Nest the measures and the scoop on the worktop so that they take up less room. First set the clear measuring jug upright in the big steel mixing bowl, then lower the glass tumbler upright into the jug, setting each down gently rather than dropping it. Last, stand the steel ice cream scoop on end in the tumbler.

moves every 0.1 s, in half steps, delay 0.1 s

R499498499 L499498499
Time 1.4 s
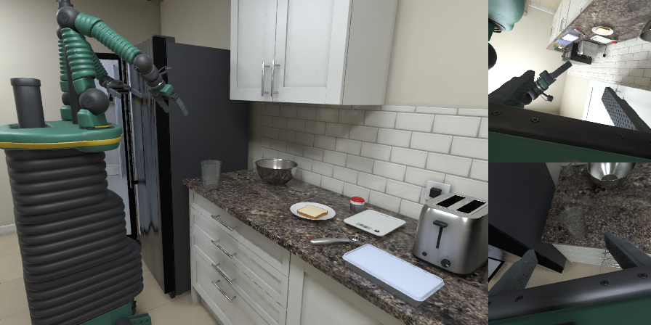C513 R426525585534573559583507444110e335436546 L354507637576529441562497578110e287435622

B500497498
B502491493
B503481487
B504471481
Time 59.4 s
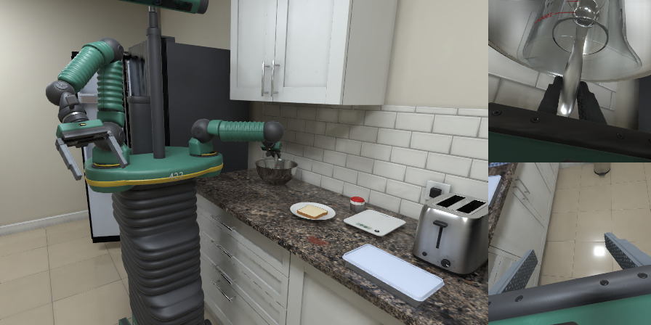C513 R411555431556573461438507422110e380466524 L556593674536560572410500544026e535539549

L499502501
hold
hold
hold
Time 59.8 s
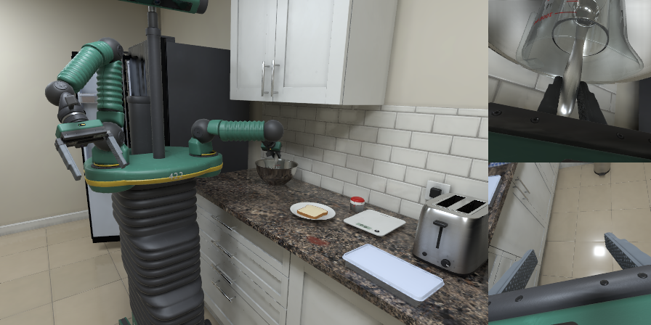C513 R411555431556573462438507422110e380466524 L556593675535560572410500544026e535539549

L497502500499500501515
hold
hold
hold
L497492497
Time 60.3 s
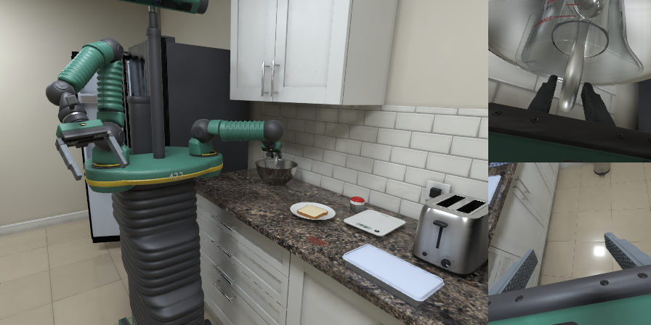C513 R412555431556573461438507422110e380466525 L556594675535561571410500544041e535539549

L491482486
L485470475
L476456461
L471446449499500499515
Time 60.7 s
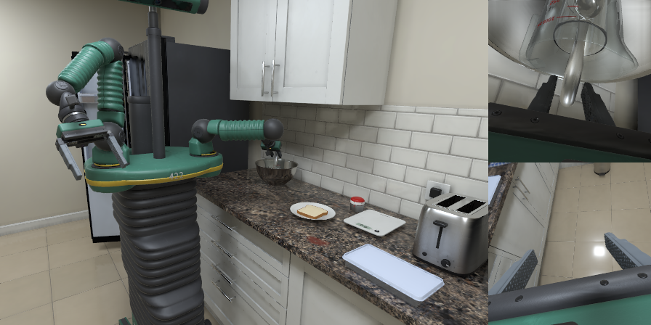C513 R412555431556573461437507422110e380466525 L555591672535561571410500544041e534537547

L470442444e474458449
L471444449500500500540e471460449
L473450456500500500534e472464454
L479458464
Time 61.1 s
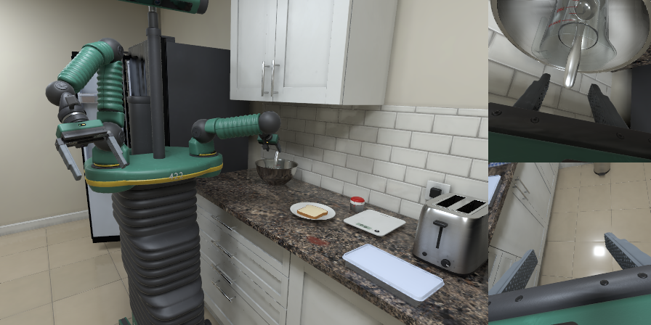C513 R411555431556573461437507422110e380466525 L550580661535561571410500544070e529528536

L487474479
hold
hold
hold
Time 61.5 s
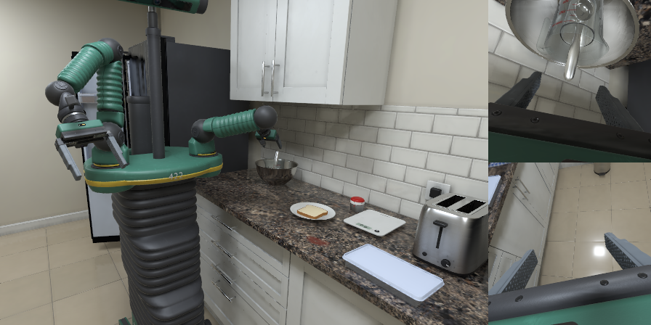C513 R411555431556573461438507422110e380466525 L547575656535561571410501544090e525523530

hold
hold
hold
hold
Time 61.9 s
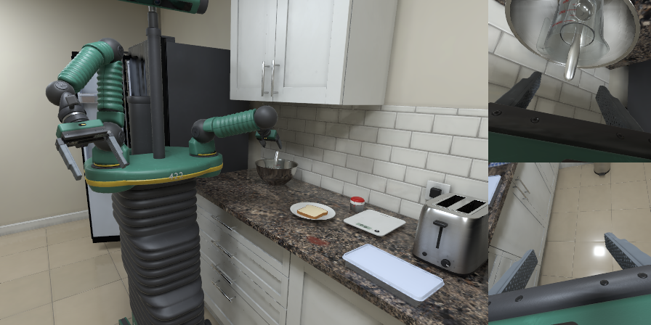C513 R411555431556573461438507422110e380466525 L547575656535561571410500544090e525523530

hold
hold
hold
hold
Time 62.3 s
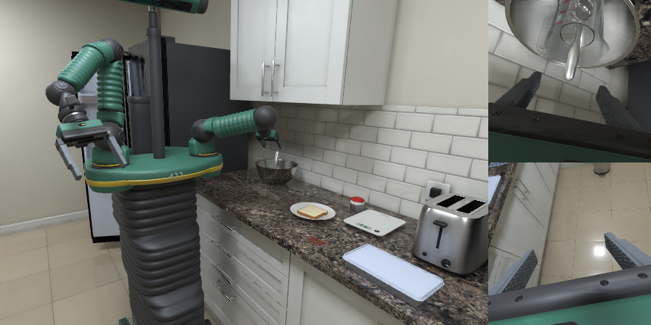C513 R411555431556573461438507422110e380466525 L547575656535561571410500544090e525523530

hold
hold
hold
hold
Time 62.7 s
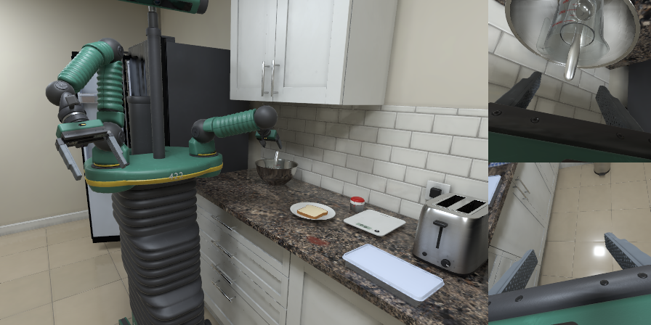C513 R411555431556573461438507422110e380466525 L547575656535561571410500544090e525523530

done
